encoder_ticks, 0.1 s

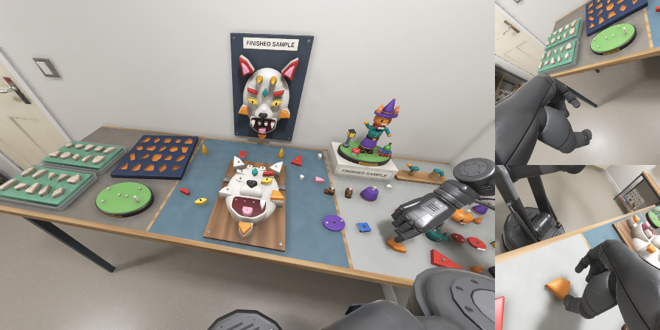R joints 70 114 -93 95 132 -83 -121, 148 -545 62, 0 0 -100, -1 100 0, 25, tips 15 19 124, 15 74 125, 6 44 74, -9 40 66, -21 39 59. L joints 86 118 -65 136 93 -67 23, 272 418 225, 0 0 -100, -100 0 0, 24, tips 15 -20 124, 15 -74 125, 6 -44 74, -10 -40 66, -21 -39 59. Torso joints 294. Base. Camera 86 -30 551, 69 -27 -68, -35 -94 1
2840,3347,994,3128,3551,1102,669,25,15,19,124,15,74,125,6,44,74,-9,40,66,-21,39,59,3026,3385,1308,3600,3102,1290,2306,24,15,-20,124,15,-74,125,6,-44,74,-10,-40,66,-21,-39,59,294,0,0,2048

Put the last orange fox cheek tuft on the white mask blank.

2840,3343,983,3125,3551,1112,663,25,15,19,124,15,74,125,6,44,74,-9,40,65,-21,39,59,3026,3385,1308,3600,3102,1290,2306,24,15,-19,124,16,-74,125,6,-44,75,-10,-40,65,-21,-39,59,294,0,0,2048
